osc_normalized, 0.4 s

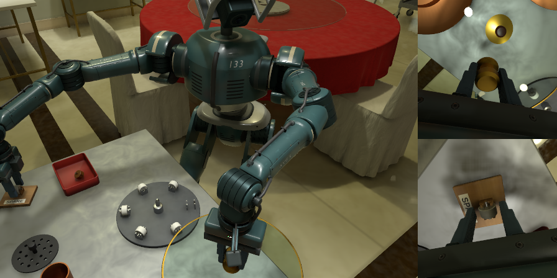R 549 -500 777, -1 -1 -100, -90 -43 1, 40. L 628 205 879, 0 -1 -100, 0 -100 1, 34. Base. Camera 1018 291 1491, -76 -27 -60, -33 94 0

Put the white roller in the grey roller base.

[0.004, 0.001, -0.041, 0.000, 0.000, 0.000, 0.28, 0.000, 0.000, 0.000, 0.000, 0.000, 0.000, 0.68, 0.000, 0.000, 0.000]
